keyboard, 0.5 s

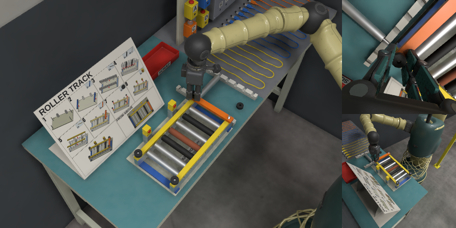R 85 1060 845, 0 100 0, -21 0 -98, 23. Base. Camera 1151, 0 82 58, 100 0 0

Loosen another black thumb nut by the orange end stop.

> w1 q18 z11
